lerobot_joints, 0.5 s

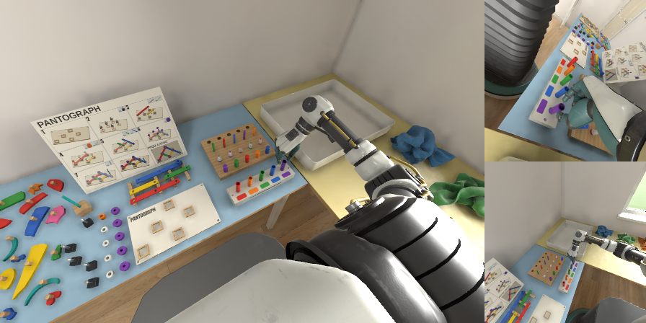R joints 7 54 94 91 -94 -79, 362 -399 99, -3 1 -100, 5 100 1, 13, tips 15 27 124, 16 67 125, 6 43 69, -10 41 61, -22 40 56. Torso joints 361. Base. Head -29 54. Camera 69 -41 702, 50 -28 -82, -48 -88 1
{"j1.pos": 6.8, "j2.pos": 53.6, "j3.pos": 94.4, "j4.pos": 91.2, "j5.pos": -93.8, "j6.pos": -79.3, "grip.pos": 13, "thumb_x.pos": 15.1, "thumb_y.pos": 27.2, "thumb_z.pos": 124.2, "index_x.pos": 15.6, "index_y.pos": 67.0, "index_z.pos": 125.1, "middle_x.pos": 6.2, "middle_y.pos": 42.8, "middle_z.pos": 68.9, "ring_x.pos": -9.5, "ring_y.pos": 40.7, "ring_z.pos": 60.8, "little_x.pos": -21.6, "little_y.pos": 39.8, "little_z.pos": 55.6, "t1.pos": 361.1, "forward.pos": 0.0, "left.pos": 0.0, "turn_left.pos": 0.0, "pan.pos": -28.8, "tilt.pos": 53.5}

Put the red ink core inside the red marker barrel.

{"j1.pos": 11.3, "j2.pos": 52.7, "j3.pos": 102.8, "j4.pos": 86.6, "j5.pos": -87.0, "j6.pos": -53.6, "grip.pos": 8, "thumb_x.pos": 16.0, "thumb_y.pos": 32.9, "thumb_z.pos": 123.7, "index_x.pos": 15.9, "index_y.pos": 62.9, "index_z.pos": 124.3, "middle_x.pos": 6.3, "middle_y.pos": 43.6, "middle_z.pos": 73.3, "ring_x.pos": -9.5, "ring_y.pos": 40.3, "ring_z.pos": 66.0, "little_x.pos": -21.6, "little_y.pos": 39.6, "little_z.pos": 59.1, "t1.pos": 361.1, "forward.pos": 0.0, "left.pos": 0.0, "turn_left.pos": 0.0, "pan.pos": -28.8, "tilt.pos": 53.4}
